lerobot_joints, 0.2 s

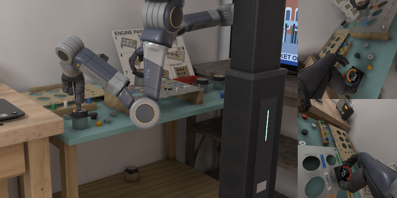R joints 26 82 -100 114 37 -62 58, 439 26 141, 19 -1 -98, 73 67 13, 50, tips 16 15 124, 23 80 125, 6 79 125, -10 43 56, -22 42 50. L joints 104 22 -54 113 58 -106 -54, 320 381 90, 0 0 -100, -87 50 0, 70, tips 15 -4 124, 24 -89 125, 6 -89 125, -10 -40 67, -21 -39 60. Torso joints 575. Base. Camera -924 1022 500, 77 -58 -27, -60 -80 1
{"right_j1.pos": 26.0, "right_j2.pos": 82.0, "right_j3.pos": -99.8, "right_j4.pos": 114.0, "right_j5.pos": 36.8, "right_j6.pos": -62.3, "right_j7.pos": 57.5, "right_grip.pos": 52, "right_thumb_x.pos": 16.1, "right_thumb_y.pos": 15.0, "right_thumb_z.pos": 124.5, "right_index_x.pos": 23.4, "right_index_y.pos": 79.8, "right_index_z.pos": 125.2, "right_middle_x.pos": 6.1, "right_middle_y.pos": 79.3, "right_middle_z.pos": 125.4, "right_ring_x.pos": -10.1, "right_ring_y.pos": 42.9, "right_ring_z.pos": 55.6, "right_little_x.pos": -21.9, "right_little_y.pos": 41.7, "right_little_z.pos": 50.5, "left_j1.pos": 104.2, "left_j2.pos": 22.0, "left_j3.pos": -53.9, "left_j4.pos": 112.9, "left_j5.pos": 57.8, "left_j6.pos": -106.1, "left_j7.pos": -53.8, "left_grip.pos": 73, "left_thumb_x.pos": 15.1, "left_thumb_y.pos": -3.9, "left_thumb_z.pos": 124.4, "left_index_x.pos": 23.8, "left_index_y.pos": -89.2, "left_index_z.pos": 125.3, "left_middle_x.pos": 6.0, "left_middle_y.pos": -89.4, "left_middle_z.pos": 125.3, "left_ring_x.pos": -9.6, "left_ring_y.pos": -40.1, "left_ring_z.pos": 66.5, "left_little_x.pos": -20.9, "left_little_y.pos": -38.6, "left_little_z.pos": 59.9, "t1.pos": 575.1, "forward.pos": 0.0, "left.pos": 0.0, "turn_left.pos": 0.0}

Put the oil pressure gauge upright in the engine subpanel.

{"right_j1.pos": 26.2, "right_j2.pos": 81.4, "right_j3.pos": -100.4, "right_j4.pos": 113.5, "right_j5.pos": 36.0, "right_j6.pos": -61.7, "right_j7.pos": 57.2, "right_grip.pos": 36, "right_thumb_x.pos": 16.2, "right_thumb_y.pos": 29.8, "right_thumb_z.pos": 122.4, "right_index_x.pos": 22.4, "right_index_y.pos": 72.5, "right_index_z.pos": 124.3, "right_middle_x.pos": 6.2, "right_middle_y.pos": 72.3, "right_middle_z.pos": 123.7, "right_ring_x.pos": -10.4, "right_ring_y.pos": 42.3, "right_ring_z.pos": 55.8, "right_little_x.pos": -21.2, "right_little_y.pos": 40.9, "right_little_z.pos": 51.0, "left_j1.pos": 104.2, "left_j2.pos": 22.0, "left_j3.pos": -53.9, "left_j4.pos": 112.9, "left_j5.pos": 57.8, "left_j6.pos": -106.1, "left_j7.pos": -53.8, "left_grip.pos": 73, "left_thumb_x.pos": 15.2, "left_thumb_y.pos": -3.9, "left_thumb_z.pos": 124.5, "left_index_x.pos": 23.8, "left_index_y.pos": -88.5, "left_index_z.pos": 125.3, "left_middle_x.pos": 6.0, "left_middle_y.pos": -88.8, "left_middle_z.pos": 125.3, "left_ring_x.pos": -9.6, "left_ring_y.pos": -40.8, "left_ring_z.pos": 66.0, "left_little_x.pos": -20.6, "left_little_y.pos": -38.7, "left_little_z.pos": 60.1, "t1.pos": 575.1, "forward.pos": -0.1, "left.pos": 0.1, "turn_left.pos": 0.0}
